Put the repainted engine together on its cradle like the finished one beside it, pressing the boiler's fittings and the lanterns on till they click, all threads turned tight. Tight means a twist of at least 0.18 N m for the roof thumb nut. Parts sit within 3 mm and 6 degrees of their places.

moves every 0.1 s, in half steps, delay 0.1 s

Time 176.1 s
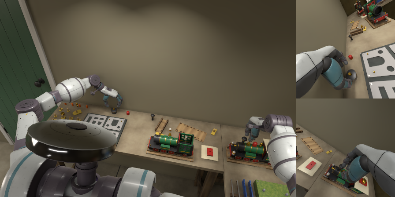C540 R640712428501600500520499598013t522541653i534575655m509574654e612662291 L435757538501600501401502487058t521482653i534403654m509403654e340693451

L501526497
L501538497
L500538500
L500536500
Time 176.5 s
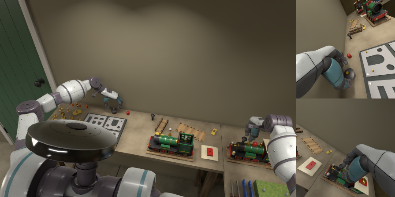C540 R640712428501600500520499598013t522541653i534575655m509574654e612662291 L435764538501600500401501487058t521482653i534403654m509403654e341696450

L500528500
L500518500
L500512500
hold
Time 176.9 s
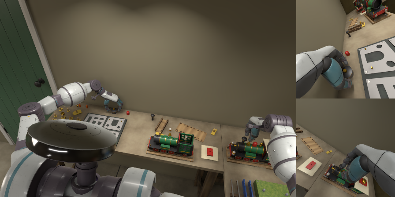C540 R640712428501600500520499598013t522541653i534575655m509574654e612662291 L435768538501600500401502487058t521482653i534403654m509403654e341699450

L500502500
Lt500498500i500501500m500501500
Lt500495500i500504500m500505500
hold
Lt500496500i500504500m500505500
